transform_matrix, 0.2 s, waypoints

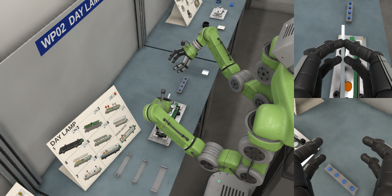R 572 -325 180, 60 48 -64, 63 -78 0, 71, tips 18 -44 147, 18 43 147, -18 44 147, -18 -43 147. L 527 -66 137, 9 -79 -61, -100 -8 -3, 0, tips 18 6 146, 18 -5 145, -18 -9 146, -18 9 146. Base. Camera 196 787 1172, 31 -60 -74, -91 -41 -5
right matrix: 0.498 0.630 0.596 0.572 0.407 -0.776 0.481 -0.325 0.766 0.003 -0.643 0.180; gripper: 0.071; thumb: 0.018 -0.044 0.147; index: 0.018 0.043 0.147; middle: -0.018 0.044 0.147; ring: -0.018 -0.043 0.147
left matrix: 0.025 -0.996 0.086 0.527 -0.606 -0.084 -0.791 -0.066 0.795 -0.033 -0.605 0.137; gripper: 0.000; thumb: 0.018 0.006 0.146; index: 0.018 -0.005 0.145; middle: -0.018 -0.009 0.146; ring: -0.018 0.009 0.146
base: 0.000 0.000 0.000

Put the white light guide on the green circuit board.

right matrix: 0.498 0.630 0.596 0.570 0.408 -0.777 0.480 -0.325 0.766 0.004 -0.643 0.182; index: 0.018 0.044 0.147; ring: -0.018 -0.044 0.147
left matrix: -0.089 -0.988 0.123 0.503 -0.618 -0.042 -0.785 -0.061 0.782 -0.146 -0.607 0.128; thumb: 0.018 -0.005 0.140; index: 0.018 0.012 0.136; middle: -0.018 0.011 0.137; ring: -0.018 -0.010 0.137
